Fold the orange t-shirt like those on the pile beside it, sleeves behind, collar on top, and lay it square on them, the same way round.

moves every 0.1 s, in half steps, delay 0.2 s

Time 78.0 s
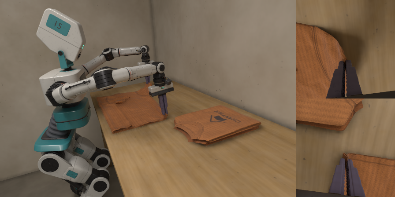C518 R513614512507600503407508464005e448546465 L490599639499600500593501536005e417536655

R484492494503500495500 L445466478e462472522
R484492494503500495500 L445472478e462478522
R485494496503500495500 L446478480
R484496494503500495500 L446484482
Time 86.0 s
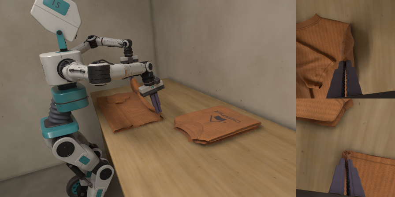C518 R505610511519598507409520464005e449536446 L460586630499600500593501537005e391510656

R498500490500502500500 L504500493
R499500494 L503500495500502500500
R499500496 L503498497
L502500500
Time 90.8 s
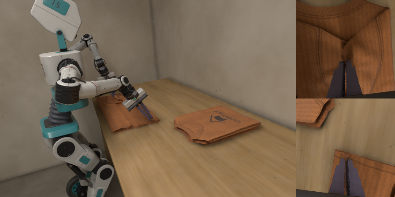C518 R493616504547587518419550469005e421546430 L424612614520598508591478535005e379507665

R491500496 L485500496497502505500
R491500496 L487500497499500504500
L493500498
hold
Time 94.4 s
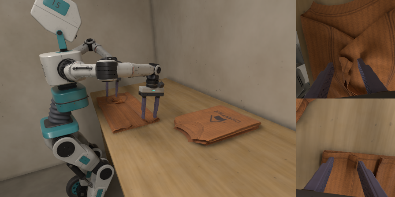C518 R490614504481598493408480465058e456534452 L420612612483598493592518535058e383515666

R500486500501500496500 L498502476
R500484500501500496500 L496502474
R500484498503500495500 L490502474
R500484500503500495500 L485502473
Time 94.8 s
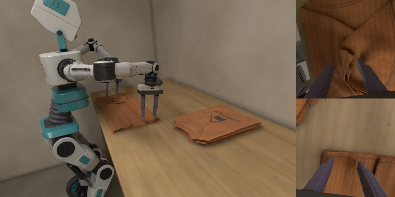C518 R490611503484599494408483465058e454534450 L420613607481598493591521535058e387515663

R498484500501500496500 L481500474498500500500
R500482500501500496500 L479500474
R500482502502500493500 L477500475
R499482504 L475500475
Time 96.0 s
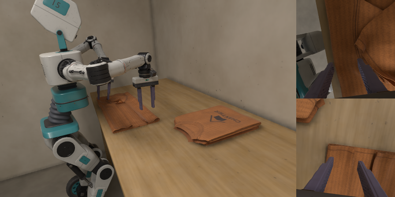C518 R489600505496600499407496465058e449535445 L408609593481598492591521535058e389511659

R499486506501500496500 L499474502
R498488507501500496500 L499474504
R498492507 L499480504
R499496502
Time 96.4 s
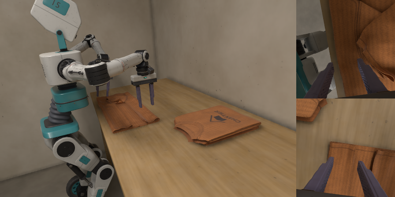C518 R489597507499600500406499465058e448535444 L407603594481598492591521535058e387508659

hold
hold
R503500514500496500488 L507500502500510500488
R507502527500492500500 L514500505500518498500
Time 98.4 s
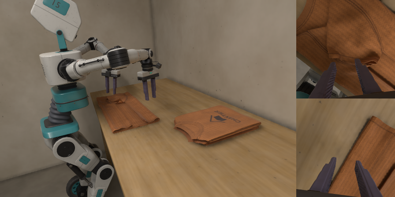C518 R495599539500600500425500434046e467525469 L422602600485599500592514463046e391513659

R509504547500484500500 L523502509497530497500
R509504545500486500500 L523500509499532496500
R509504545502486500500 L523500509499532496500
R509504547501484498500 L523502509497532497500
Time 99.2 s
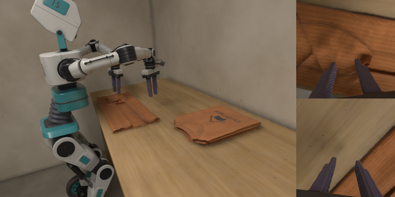C518 R499600559500600500442500419046e473525489 L432602604490599502564508424046e392518659

R509504545500484500500 L520500507498530499500e503502497
R509504545500486500500 L521502509499530496500
R508504543500486500500 L521502509499530496500
R510502543500486498500 L522502507497528497500
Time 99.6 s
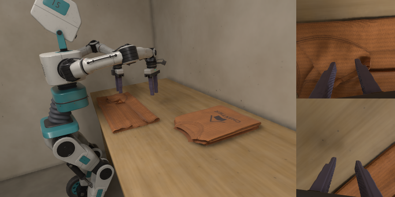C518 R501601569499600500451500413046e475525499 L437602606492600503545506411046e393519658

R510502543501486498500 L520500507497528497500
R508504541502488500500 L520500507497528497500
R507504539500488500500 L520500507499528496500
R509502539500488500500 L518502508499526496500
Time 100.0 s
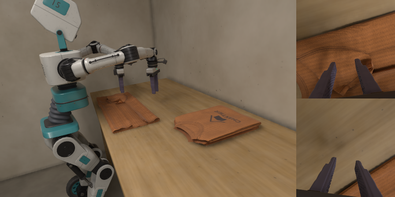C518 R503602579500600500462500408046e475527509 L442603608496600502521503402046e393521659

R509502537500488500500 L518502508498524499500
R507504535500488500500 L518500508498524499500
R507504535500488498500 L518500506499524496500
R507502535501488498500 L516502506499524496500
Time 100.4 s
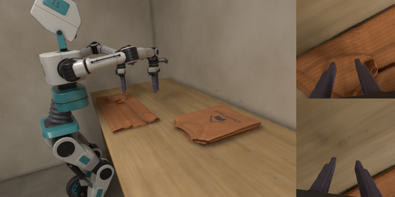C518 R505602588499600499471499404046e474528519 L446603609498600501502501400046e394522659

R508502535502488500500 L516502506498524499500
R508502531500490500500 L515500504498520499500
R504502517 L509500502500512498500
R501500506 L502500501
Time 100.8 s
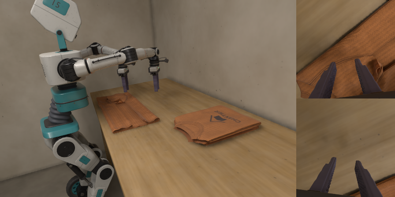C518 R507603595499600500479500402046e472530528 L450603611500600500484500401046e394524659

hold
hold
B500500503
B499500513
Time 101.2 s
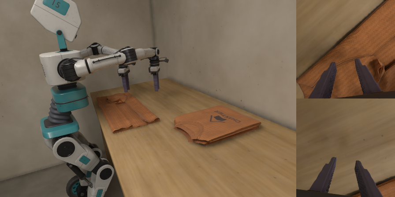C518 R507603597500600500481499402046e471531532 L451603611500600500480500402046e394524659

B497500527
B496500541
R497498503 B495500552
L499500502 B494500562
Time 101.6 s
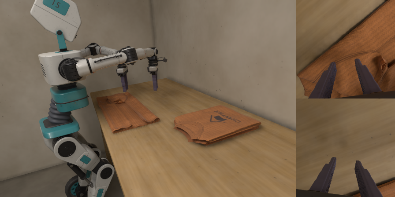C518 R504603604500600500486500401046e471531536 L447603616500600500486500401046e389524660

R499500502 B494499569
B493499572
R500502500500498500500 B493500573
R500500500 B493500571
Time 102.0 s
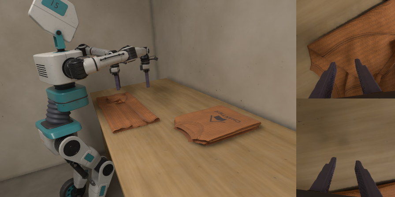C518 R491603627500600499502499400046e470531555 L433603629501600500503500400046e366524663

B494499567
B495499559
B496500549
R502500500 B497500536
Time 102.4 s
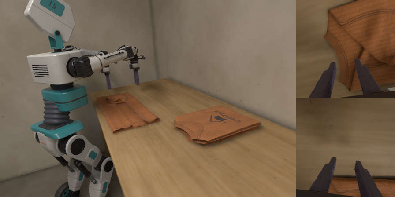C518 R466603655500600499527499404046e463531578 L409603642501600500526500403046e340524661

R501500498 B498500523
R503500497 L501500498 B498500509
R504500499 L503500497 B490500501
R502500500 B476500499
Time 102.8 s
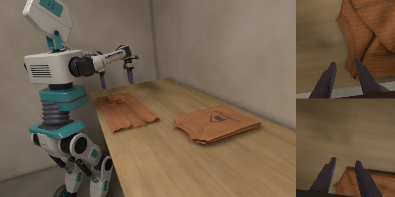C518 R454603664500600499536499407046e458531589 L399603646501600500535500407046e325524657

R499498496502502500500 B463500500
B458500500
B465500500
B480500500
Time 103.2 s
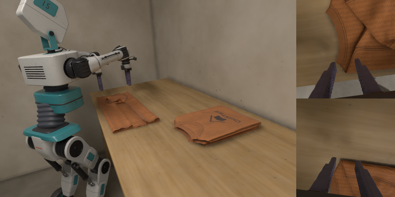C518 R451603656500600499535499406046e455531581 L395603638500600500535500406046e322524649

hold
hold
hold
hold
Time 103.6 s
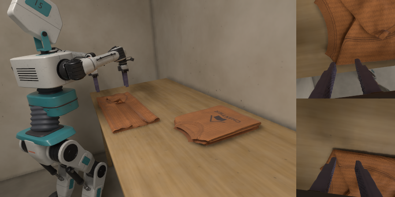C518 R446603646500600500535500406046e450531571 L391603629500600501535500406046e317524640

hold
R500500500
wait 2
R498512500 L497512497
R496526501 L495526495
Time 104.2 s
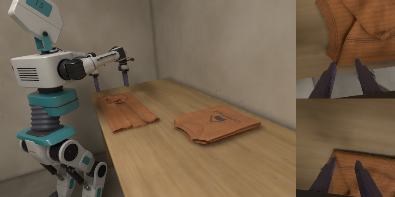C518 R446603647500600500535500406046e450531572 L391603629500600500535500406046e317524640

R494536501 L495534495
R496538501 L495536495
R498538500 L495538497
R500536500 L498538499
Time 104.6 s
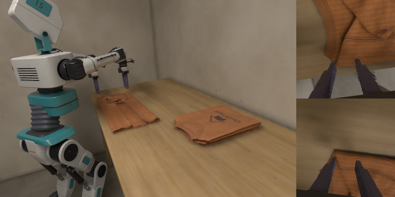C518 R445608647500600500535500406046e450533573 L390608628500600500535500406046e317527641

R500534500 L498534499
R500530500 L500530498
R500518500 L500518500
hold
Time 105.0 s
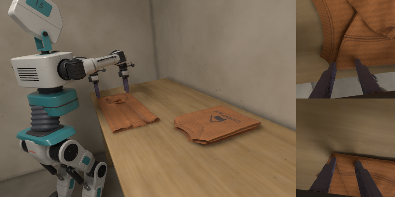C518 R445615647500600500535500406046e450537573 L389615628500600500535500406046e317531641

L500500500
hold
R500500500
R500504500 L500502500
R500506500 L500504500
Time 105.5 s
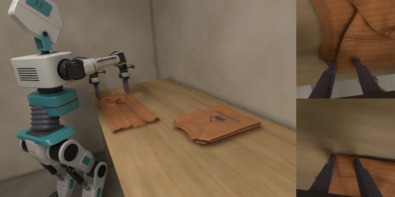C518 R445618647500600500535500406046e450538573 L389618628500600500535500406046e317532641

R500508500 L500506500
R500508500 L500506500
R500508500 L500506500
R500508498 L500506500
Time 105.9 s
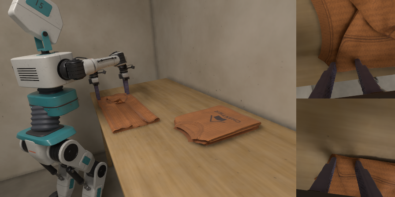C518 R445619647500600500535500406046e450539573 L389619628500600500535500406046e318532641

R500508498 L500506500
R500508500500500502496 L500506500498500500497
R501508498 L501506498
R501508496500500500492 L501506498500500500493
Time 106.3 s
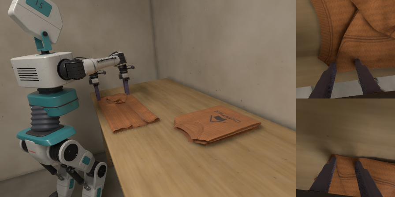C518 R445620647500600500535500406046e450539573 L389620628500600500535500406045e318533641

R502508493 L503506495
R502508493498500500496 L501506496500500502496
R502508493 L502506493
R502508493500500502496 L501508494500500500495
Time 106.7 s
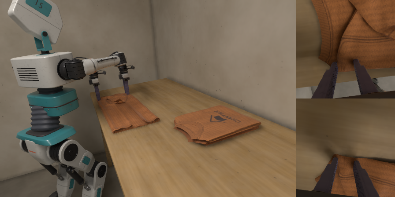C518 R445620646501600500535500406034e450539573 L390620627500600500535500406035e318533641

R502508493 L501506494
R502510493498500500496 L501506496498500500496
R502510493498500500500 L502508493
R502510493500500500496 L502508493500500500496
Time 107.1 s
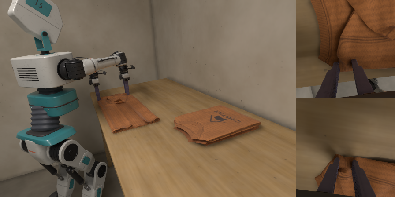C518 R446620646500600501535501406030e452539572 L390620626500600501535501407030e319533641

R504510491 L502506493
R504510491498500500495 L501506494498500500495
L501508494
R502510493498500500496 L501508494500500500496
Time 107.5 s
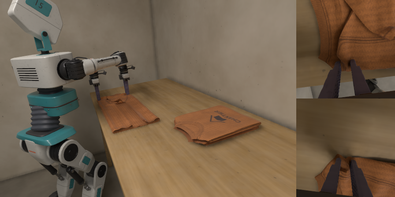C518 R446620645500600501535501406023e453539571 L390620625500600501536501407023e319533641

R504510491 L502506493
L502508493498500500497
R504512493
R503510495
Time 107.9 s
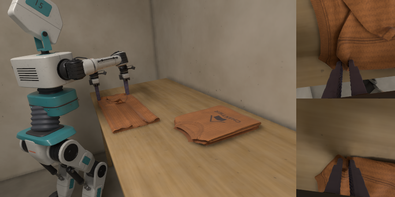C518 R446620644500600501536500407015e453539570 L391620624501600501536500407014e320533641

R500502502500500500500 L500502502500500500500
R500502502
L500502500
hold
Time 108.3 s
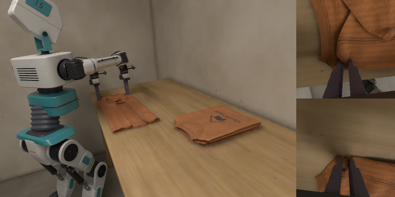C518 R446620644500600501536501407015e454538570 L391620624501600500536500407013e320533641

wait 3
R502504500500500500493 L500502500500500500493
R502506500500500500493 L500504500500500500493
R502506500500500500493 L500506500500500500493
R501508498
hold
L500508498
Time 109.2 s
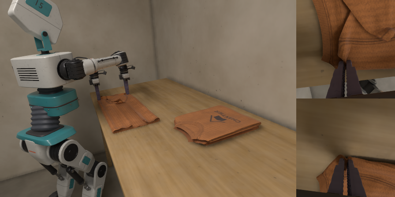C518 R446619644500600501536501407008e454538570 L391620624501600501536500407005e320533641

hold
R502510500 L500506498498500500490
hold
hold
R501510498
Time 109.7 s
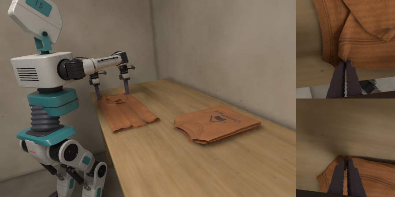C518 R446620644500600501536501407008e454538570 L391620624501600501536500407005e320533641

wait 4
L500508500
hold
L500506500
hold
hold
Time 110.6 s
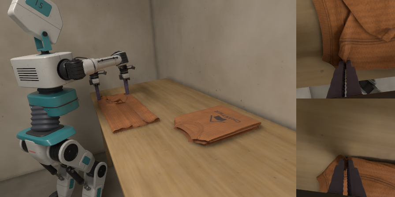C518 R446620644501600501536501407008e454538570 L391620624501600500536500407004e320533641

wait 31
L500508500
hold
L500506500
hold
hold
hold
R503492495496500501500 L499490496500502502500
R504476493 L501472494499504502500
R504462491499502502500 L502460491
R505456486500502502500 L503456487496500501500
R506456484502500501495 L506456482496500499500
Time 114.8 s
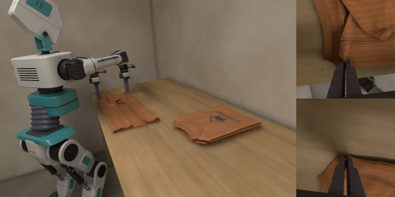C518 R447616643500600500536500407006e454537570 L391616623500600500535500406004e320532641

R508456482 L508456482496500499500
R509456477504500501500 L507458478493500498500
R508458475504500501500 L508458473493500498500
R511458470505500503500 L511458470493500498500
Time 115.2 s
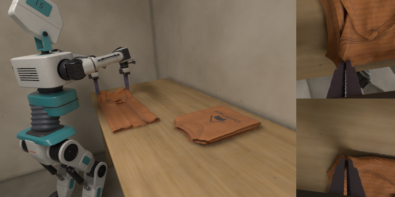C518 R448606639499600502535502406006e458532565 L393606620501600496535496406004e320528640

R512458466503500503500 L513458468494500499500
R514458464505500503500 L514458466493500498500
R514462464504500501500 L513460462493500498500
R515464461504500501500 L515464459493502498500
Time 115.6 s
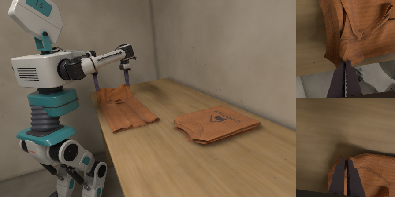C518 R451597632497600505535506407005e465527556 L395597613502600492535491407004e321525639

R514466457505500503500 L516466457493502498500
R518468455505500503500 L518468455493500498500
R519468452505500503500 L517470453491500498500e518480488
R519470452505500503500 L517472453491500498500e520484487
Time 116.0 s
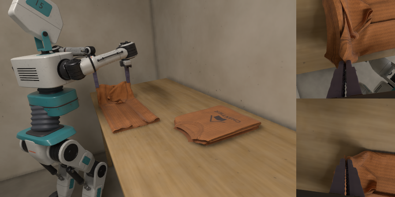C518 R454589623496599510535510407004e471524545 L398589604505599487534486407004e324522637

R519474450505500503500 L519474450493500498500
R519478450505500503500 L518476448493500498500
R518480448504500501500 L520480448493500496500
R518482448504500501500e510498440 L518484448493500496500
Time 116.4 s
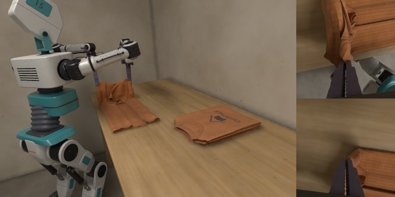C518 R458583613494599514535515407004e476523532 L402583593506598482534481408004e328518635

R519486450 L518486448493500498500
R519488452503500503500 L519486450493500498500
R519490452505500503500 L519488452493500498500
R519490452 L519488452493500498500
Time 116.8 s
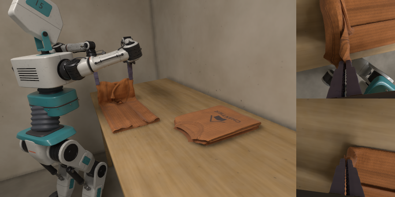C518 R462579602493598517535518408004e479524518 L407579582508597477534476409004e333517632

R519490452502500501500 L517490453493500498500
R518492455502500501500 L517492453493500498500
R518492455504500501500 L518492455493500498500
R516494455 L516494457
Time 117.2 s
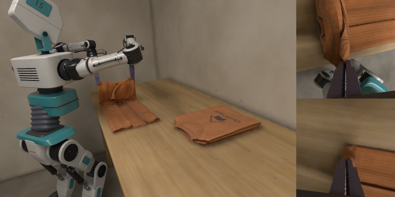C518 R466577591492598520534522409004e479527506 L411577572510596473533471410004e339517628

R516496457502500501500 L516496457495500497500
R515498459502500501500 L515498459493500498500
R514498464502500501500 L514498464
R509498477 L508498475
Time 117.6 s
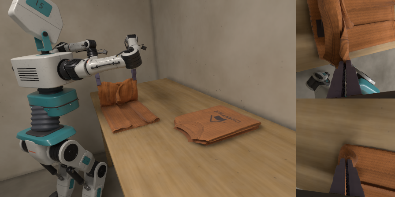C518 R470576581491597523534524409004e478530495 L414576562511595470533468411004e344517624

hold
L500500500498500499500
hold
hold
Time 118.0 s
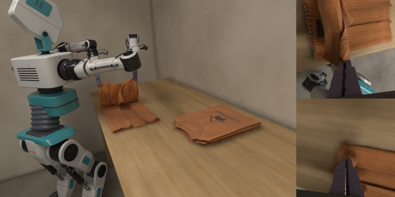C518 R471576577491597523534525409004e477532490 L416576558511594469533467412004e347517622

hold
hold
hold
hold
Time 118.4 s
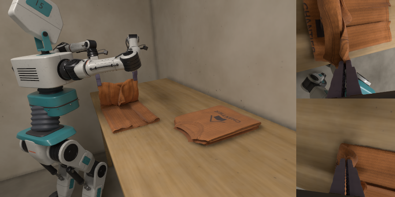C518 R471576577491597523534525409004e477532490 L416576558512594468533466412004e346518622

hold
hold
hold
hold
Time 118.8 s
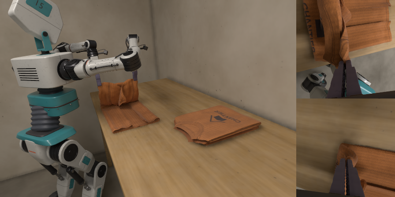C518 R471576578491597523534525409004e477532490 L416576558512594468533466412004e346518622

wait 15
R500500502
R499500502 L499500502500500500500 B500500499
R499500502 B500500498
R499500502 B500500497
R499500504502498500500 L500500502 B500500496
R499500506 L499500502500498500500 B500500494
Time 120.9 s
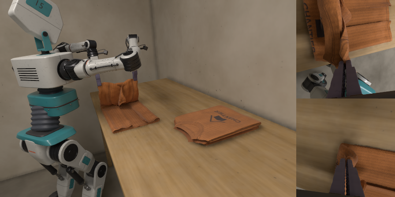C518 R471576578491597523534525409004e477532490 L416576558512594468533466412004e346518622

R498500507500498502500 L499500504 B500500493
R496500509 L497500505500498500500 B500500493
R497500511500498500500 L498500507 B500500492
R495500514500496498500 L496500507500496500500 B500500490
